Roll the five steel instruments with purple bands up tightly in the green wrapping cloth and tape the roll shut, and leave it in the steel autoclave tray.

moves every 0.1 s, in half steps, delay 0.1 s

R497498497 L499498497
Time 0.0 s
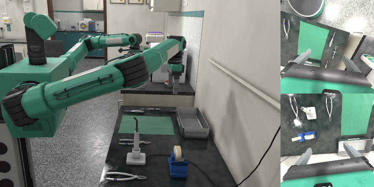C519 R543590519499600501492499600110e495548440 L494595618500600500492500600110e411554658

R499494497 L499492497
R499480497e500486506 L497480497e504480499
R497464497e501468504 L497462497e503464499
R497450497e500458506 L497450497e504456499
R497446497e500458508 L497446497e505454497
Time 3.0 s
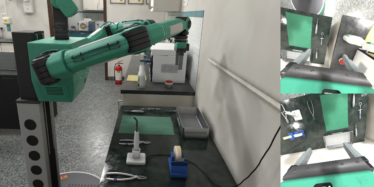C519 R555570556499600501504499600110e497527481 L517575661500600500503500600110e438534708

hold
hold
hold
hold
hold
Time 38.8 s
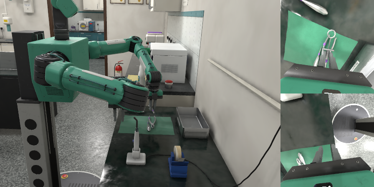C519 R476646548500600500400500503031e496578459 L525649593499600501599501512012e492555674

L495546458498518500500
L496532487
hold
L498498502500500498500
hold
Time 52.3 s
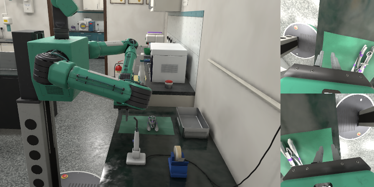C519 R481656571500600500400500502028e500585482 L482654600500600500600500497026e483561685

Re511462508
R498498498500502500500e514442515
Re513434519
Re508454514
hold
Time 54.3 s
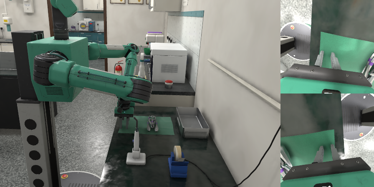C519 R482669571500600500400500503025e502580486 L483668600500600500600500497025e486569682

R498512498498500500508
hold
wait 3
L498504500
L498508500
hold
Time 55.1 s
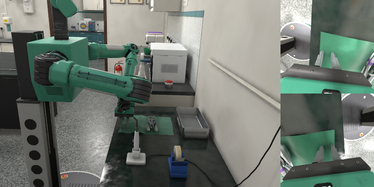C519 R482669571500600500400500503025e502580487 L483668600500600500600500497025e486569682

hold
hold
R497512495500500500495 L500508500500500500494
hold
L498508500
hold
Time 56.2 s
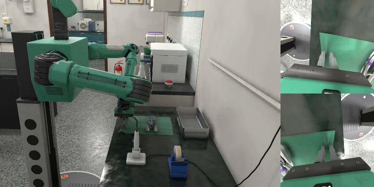C519 R482669571500600500400500503015e502581486 L483668600501600500600499497015e486570682

hold
L498508500500500500500
hold
R499512496500500500495 L498508500500500500497
L498508500500500500497
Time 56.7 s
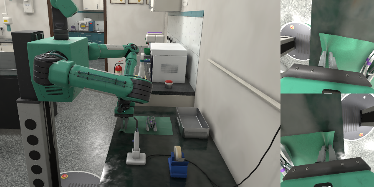C519 R482669571500600500400500503007e502581486 L483668600501600500600499497006e486569682

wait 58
R499510496 L498504500
R499504496 L500500500
R501494496e502490502 L500490500502500502495
R501482496 L500480498
R498482498 L500482498500500500500
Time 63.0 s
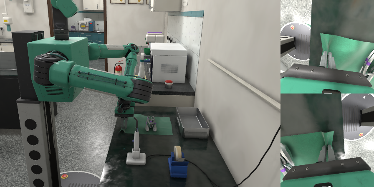C519 R482669571500600500400500503007e502580486 L484668600500600500600500497002e486569682

hold
hold
hold
hold
hold
R506478499 L507478497
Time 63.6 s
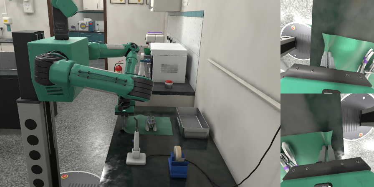C519 R482667571500600500400500503007e502578486 L484666600499600500600501497002e485568682

R516454499 L517452497
R529432497 L531432498
R539424497 L542424495e495446507
R553422498 L554424496e495448503
R562428497 L562430495e498452498
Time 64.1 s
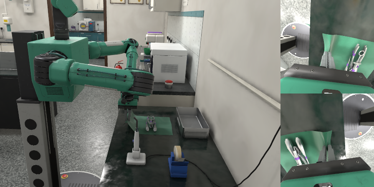C519 R489654571500600500400500502007e503570483 L490652600500600500600500497002e484559684

R572440497 L572440495
R580450496 L580452495
R586464498501500508500e501488496 L588468496501500508500
R590478496499500516500e502500509 L593480495501500514500
R594496497500502520500e503516519 L594496495501500518500
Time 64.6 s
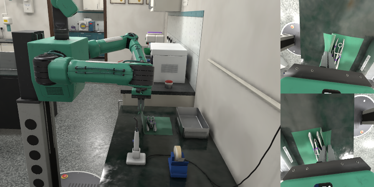C519 R509639570497600500400497502007e503562480 L511638599497600500600503497002e485550682

R594512497502502521500 L593512495502500521500
R588528498502500521500 L588530496502500523500
R580542498500500520500 L580546495502500523500e543544435
R569560499500500520500 L568562496500500520500e541554430
R557570498500500520500 L555574498501500518500
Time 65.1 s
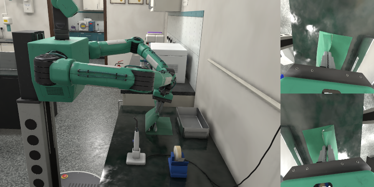C519 R534644570476597500403476503007e504570489 L535643599475597501597525497002e495557668

R539582497501500514500 L535584498501500514500
R520582500501500506500 L517584497503500507500e517560450
R498566498 L496566499e507542475
R484544499499500496500 L484544499501500496500e501526492
R484520497 L486520499e498512502
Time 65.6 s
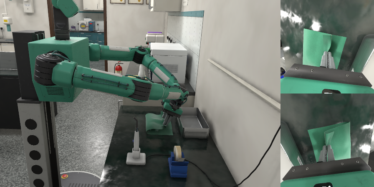C519 R542664569464593501407464503005e501585503 L544664598464593501593536497002e501571655

R492506499501500496500 Le501506496
hold
hold
hold
hold
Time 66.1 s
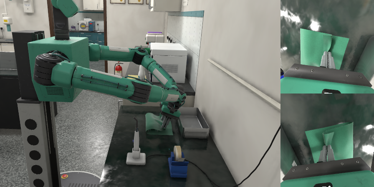C519 R541667569466594501406466503005e501586502 L542666598465594501594535497002e501572655

L498496500500500488514
L496490499500500476533
L488472500500500467500
L478456500498500465514
L462456499497500473500
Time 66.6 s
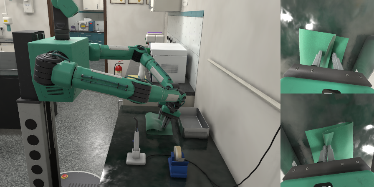C519 R541667569466594501406466503005e501586502 L541664599480598501598520497035e499567662

L447466500497500481514e479466539
L443474502500500488500e479472535
L442478506500500490512e480480531
R498498498 L444492516e477492534
Re498496510 L451504525500500498500e478498531
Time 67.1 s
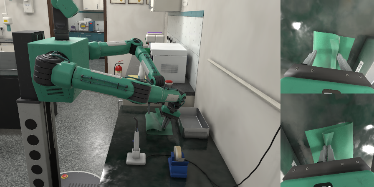C519 R541667569466594501406466503005e501587501 L529656599499600500600501497075e492558673

L472524521
L497538508
L508546499
L509540498500500500493
L506524499
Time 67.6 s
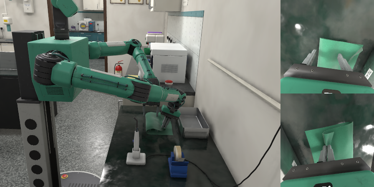C519 R541667569466594501406466503005e501586502 L524663603500600500600500497075e490561676

L506508499500500500493
L502500498500500500493
L500498498500500500493
L498498500500500500493
L498498500500500498493
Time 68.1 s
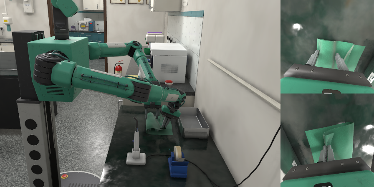C519 R541667569466594501406466503004e501586502 L525666603499600500600501497058e491564675

L498498500500500498493
hold
hold
R498496498500500490512 L498500498500500500493
R498490498498500475522 L498500498500500500504
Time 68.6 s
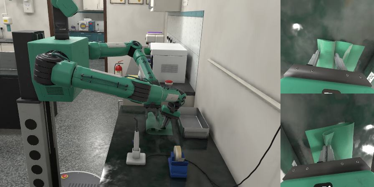C519 R541667569466594501406466503004e501586502 L525666603500600500600500497052e490563676

R505472495498500465500
R513458496499500461500
R528452505500500467500e508452487
R538458513500500476500
R538472525
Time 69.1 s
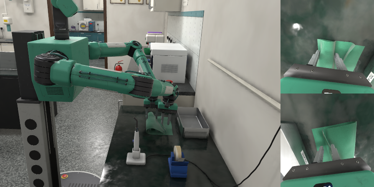C519 R544659570494600500400494503026e503576493 L525666603500600500600500498052e490563676

R527486527499500496500
R513494519
hold
hold
R498498498
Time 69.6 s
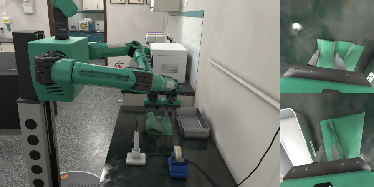C519 R551656575500600499400500503026e503574499 L525666603500600500600500498052e490563676

R498500500
R498516500
R496534497
R496546497
R496546499
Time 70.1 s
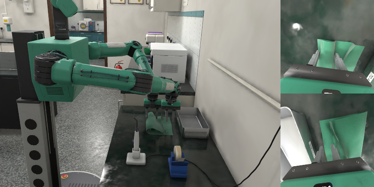C519 R551660575500600499400500503026e503576500 L525666603500600500600500498052e490563676

R496538499e495522515
R498530498
R498518498
R498512498502500500500
hold
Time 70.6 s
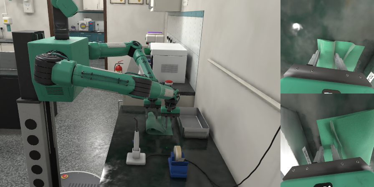C519 R550670575500600499400500503026e502582502 L525666603500600500600500498052e490564676

R498504498
hold
hold
R498506498
R498508498
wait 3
R498510498500500500493
hold
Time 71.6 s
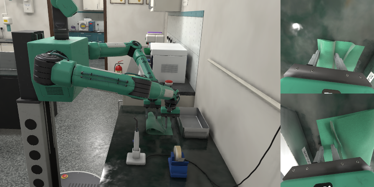C519 R550670575500600500400500503026e502582502 L525666603500600500600500498052e490564676

hold
hold
R496510497500500500494
hold
hold
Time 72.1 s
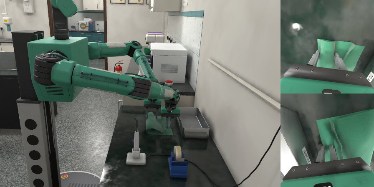C519 R551670575500600500400500503016e502582502 L525666603500600500600500498052e490564676

hold
R496510497498500500494
hold
R498510498500500500500
hold
R498510498500500500497
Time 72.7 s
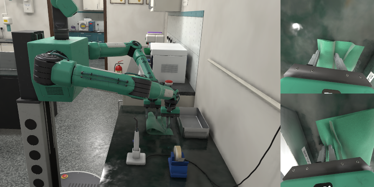C519 R550670575500600500400500503010e502582502 L525666603500600500600500498051e490564676

hold
hold
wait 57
R499506496
R497500495
R494488497
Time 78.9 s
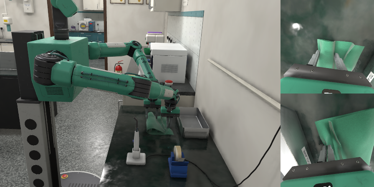C519 R550670575500600500400500503006e502582502 L525666603500600500600500498051e490564676

R491474496500500500495
R482460497
R474454497e506468481
R466452498
R460456499
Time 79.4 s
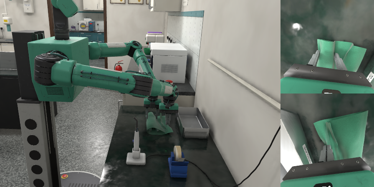C519 R547662575500600500400500503002e503577498 L525666603500600500600500498051e490564676

R451466499500500498500
R447474498503500492500
R447484498509498483500
R452490497515498476500e500480457
R456498498517498473500
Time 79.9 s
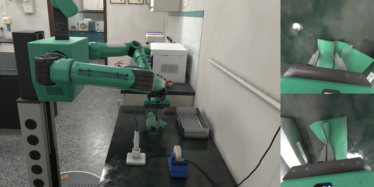C519 R535654575507600503400507503002e504570489 L525666603500600500600500497051e490564676

R458506498518496471500
R457514500520494469500
R460522499521492465500
R470524498517492462500
R480524500513494462500 L500502500502500500504
